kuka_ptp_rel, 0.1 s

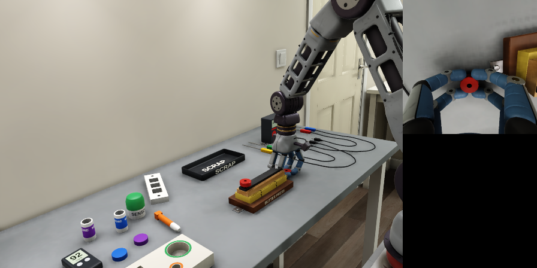R joints 17 24 121 0 36 -99, 735 -130 -1, -1 1 -100, 14 99 0, 7, tips 18 -13 128, 18 10 128, -18 10 128, -18 -11 129. Torso joints 362. Base. Camera 189 740 483, 70 -64 -30, -69 -72 -7

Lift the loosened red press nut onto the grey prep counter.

PTP_REL {A1 0.00, A2 0.07, A3 -0.04, A4 0.00, A5 -0.03, A6 0.00}
GRIP(23.6)
SET_thumb({thumb_x -0.2, thumb_y -1.4, thumb_z 0.6})
SET_index({index_x 0.0, index_y 2.6, index_z 0.5})
SET_middle({middle_x 0.0, middle_y 2.6, middle_z 0.1})
SET_ring({ring_x 0.0, ring_y -2.7, ring_z 0.5})
